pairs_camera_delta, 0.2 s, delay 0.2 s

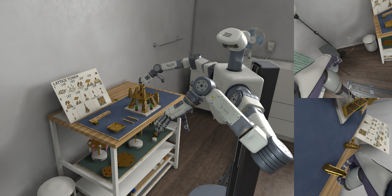R -42 -107 2090, -37 38 85, -72 46 -52, 9, tips 15 29 124, 15 63 125, 6 43 74, -10 40 66, -22 39 59. L 107 130 982, -1 92 40, 100 0 2, 96, tips 15 12 123, 21 -106 124, 4 -106 125, -13 -107 122, -28 -104 102. Base. Camera 806, 1 -92 -40

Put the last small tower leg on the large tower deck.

R: position x=+0 y=+0 z=+0 grip=-7 thumb thumb_x=+0 thumb_y=+5 thumb_z=+0 index index_x=+1 index_y=-6 index_z=+0 middle middle_x=+0 middle_y=+0 middle_z=+1 ring ring_x=+0 ring_y=+0 ring_z=+1 little little_x=+1 little_y=+0 little_z=-1 | L: position x=+0 y=+0 z=+0 | base forward=+0 left=+0 turn_left=+0.0
